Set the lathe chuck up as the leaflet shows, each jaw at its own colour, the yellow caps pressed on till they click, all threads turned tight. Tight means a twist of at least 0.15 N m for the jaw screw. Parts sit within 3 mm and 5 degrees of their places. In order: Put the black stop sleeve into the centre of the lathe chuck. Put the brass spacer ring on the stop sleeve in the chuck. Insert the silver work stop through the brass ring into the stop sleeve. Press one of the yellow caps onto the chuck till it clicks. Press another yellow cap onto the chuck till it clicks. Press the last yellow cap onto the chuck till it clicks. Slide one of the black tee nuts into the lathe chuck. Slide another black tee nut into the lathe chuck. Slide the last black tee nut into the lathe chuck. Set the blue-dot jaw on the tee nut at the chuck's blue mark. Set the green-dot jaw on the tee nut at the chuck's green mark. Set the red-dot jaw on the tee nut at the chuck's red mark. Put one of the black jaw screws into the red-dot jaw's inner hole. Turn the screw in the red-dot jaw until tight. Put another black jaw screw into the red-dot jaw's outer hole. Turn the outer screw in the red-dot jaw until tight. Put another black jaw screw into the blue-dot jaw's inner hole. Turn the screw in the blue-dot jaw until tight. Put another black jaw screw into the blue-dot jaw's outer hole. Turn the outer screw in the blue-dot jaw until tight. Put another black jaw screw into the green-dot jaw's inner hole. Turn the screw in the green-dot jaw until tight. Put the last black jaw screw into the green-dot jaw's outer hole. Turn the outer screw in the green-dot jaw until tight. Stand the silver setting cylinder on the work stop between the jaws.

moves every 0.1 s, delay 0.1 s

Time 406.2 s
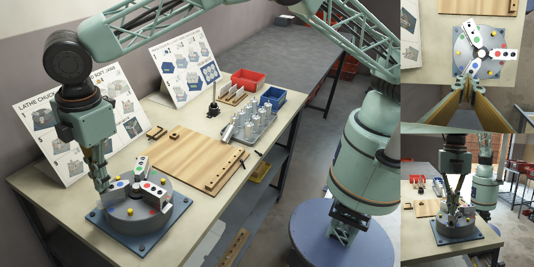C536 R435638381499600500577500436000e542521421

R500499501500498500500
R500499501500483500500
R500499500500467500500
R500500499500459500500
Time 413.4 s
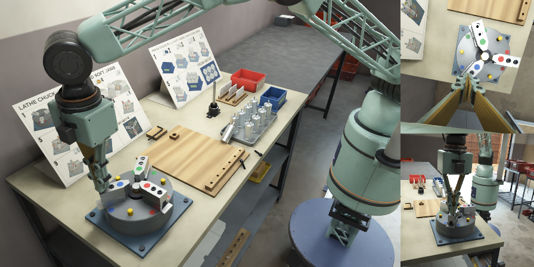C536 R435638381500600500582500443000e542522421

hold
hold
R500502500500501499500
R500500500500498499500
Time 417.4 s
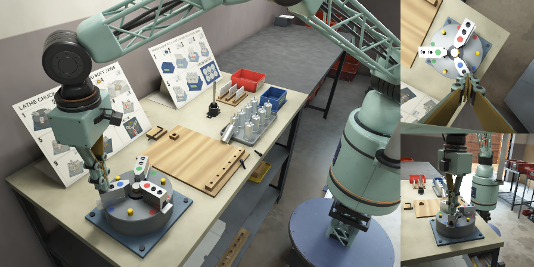C536 R435638381500600500486500401000e541522421

R500504500500521500500
R500504500500536500500
R500504500500543500500
R500504500500545500500
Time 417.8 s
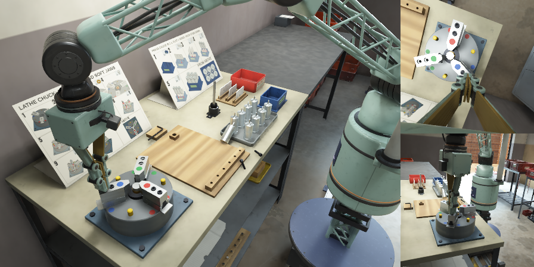C536 R435638381500600500454500411000e541522421

R500504500500544500500
R500504500500544500500
R500504500500544500500
R500504500500544500500
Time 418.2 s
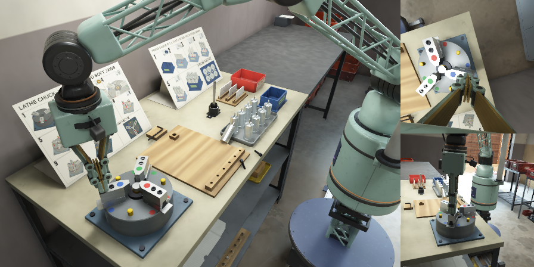C536 R435638381499600500407500463000e542522421

R500504500500543500500
R500504500500544500500
R500504500500544500500
R500504501500544500500
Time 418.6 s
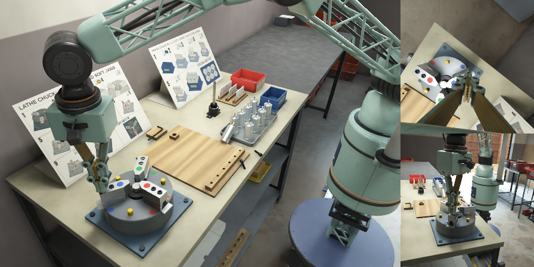C536 R435638381499600501403499524000e542522421

R500505501499543500500
R500505501499544500500
R500505500500544499500
R500505500501544499500
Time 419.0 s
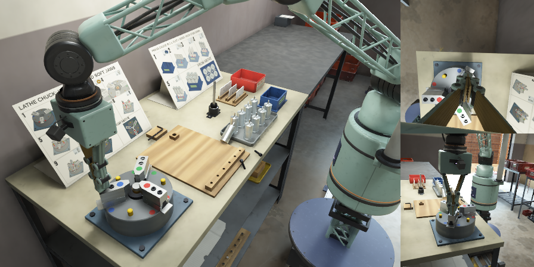C536 R435638381499600500435500576000e542522421

R500505500500544500500
R500505500500544501500
R500505500499544500500
R500505500500544499500
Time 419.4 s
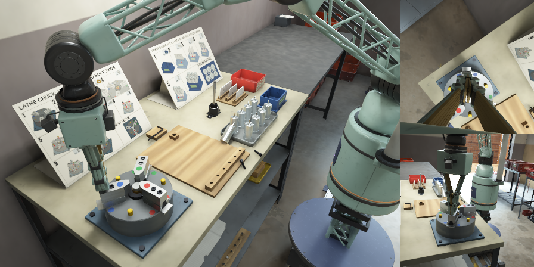C536 R435638381499600500492500600000e542522421

R500505501500543499500
R500505500500544500500
R500505500500544500500
R500505500500544500500
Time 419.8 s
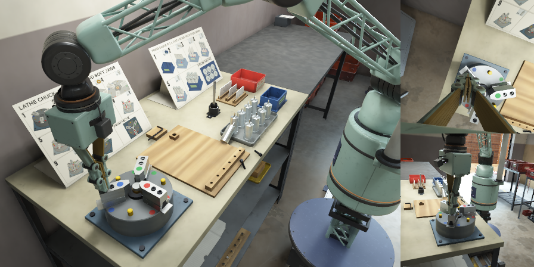C536 R435638381500600500551500586000e541522421

R500505500500544500500
R500505500500544500500
R500505500500544500500
R500505500500544500500
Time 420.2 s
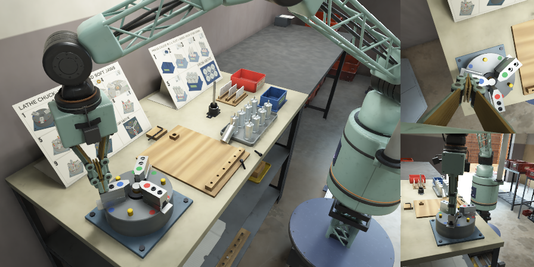C536 R435638381500600500592500539000e541522421

R500505500500544500500
R500505500500543500500
R500505500500544500500
R500505500500544500500
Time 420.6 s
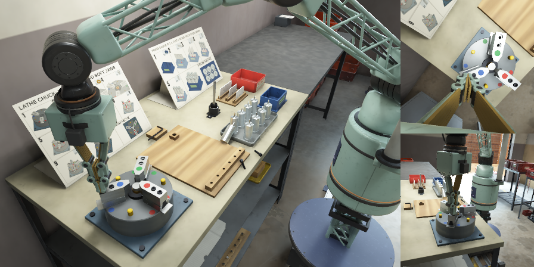C536 R435638381500600500598500478000e541522421

R500505500500544500500
R500505501500536500500
R500505501500520500500
hold
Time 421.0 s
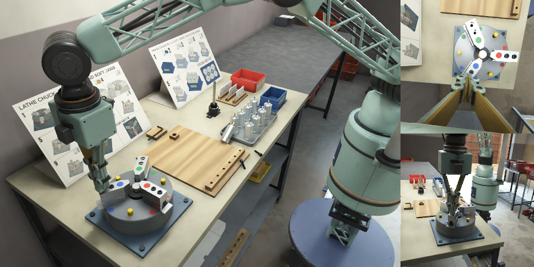C536 R435638381499600500577501436000e541522421

hold
R500502500
R500500500500498500500
R500500500500483500500
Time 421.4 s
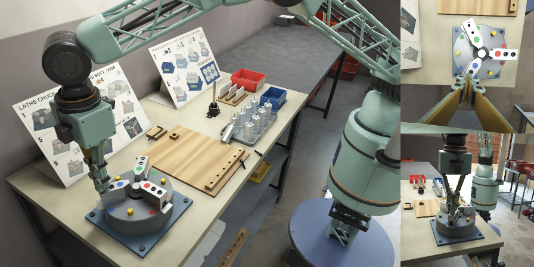C536 R435638381500600500577500437000e541522421

R500500500500468500500
R500500500500459500500
R500500500500457500500
R500500500500457500500
